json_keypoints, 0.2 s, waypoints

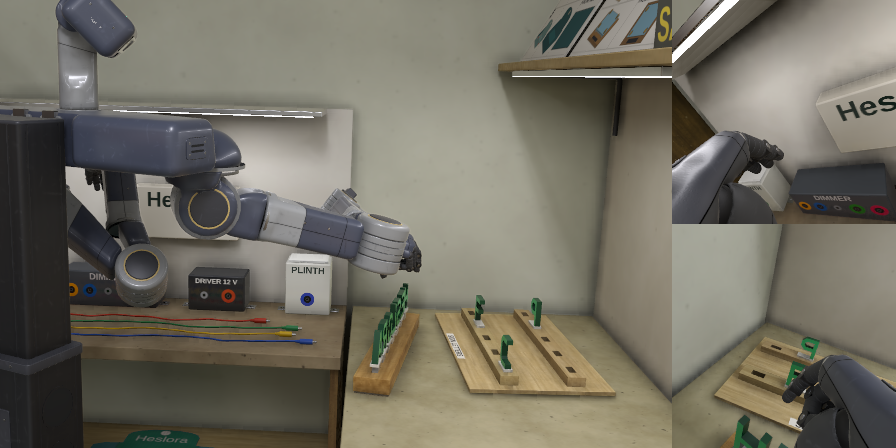R 656 -346 1034, 47 4 -88, 44 -88 20, 39, tips 15 9 124, 15 84 125, 7 44 74, -10 41 66, -22 39 59. L 387 228 1182, 34 20 -92, -53 -77 -36, 96, tips 15 12 123, 21 -106 124, 4 -106 125, -13 -107 122, -28 -104 102. Base. Camera -951 -915 1462, 89 41 -19, 42 -91 3
{"right": {"points": [599.9, -350.4, 1140.3, 643.2, -319.7, 1028.6, 669.3, -371.7, 1040.3], "thumb": [15.2, 9.3, 124.0], "index": [15.1, 83.8, 125.2], "middle": [6.6, 43.7, 73.7], "ring": [-9.8, 40.5, 65.8], "little": [-21.7, 39.4, 59.2]}, "left": {"points": [346.7, 204.5, 1292.0, 356.8, 183.5, 1160.7, 417.8, 272.9, 1202.4], "thumb": [15.0, 12.0, 123.1], "index": [21.1, -105.6, 124.2], "middle": [4.0, -106.2, 125.3], "ring": [-12.6, -106.9, 121.5], "little": [-28.1, -104.4, 102.2]}, "base": [0.0, 0.0, 0.000]}

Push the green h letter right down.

{"right": {"points": [645.8, -341.2, 1135.0, 694.4, -309.3, 1025.8, 722.4, -359.8, 1039.7], "thumb": [15.1, 9.2, 124.0], "index": [15.2, 83.8, 125.2], "ring": [-9.8, 40.8, 65.1], "little": [-21.6, 39.3, 59.2]}, "left": {"points": [347.2, 204.5, 1292.1, 357.0, 183.5, 1160.9, 418.1, 272.9, 1202.4]}, "base": [-0.1, 0.0, 0.000]}
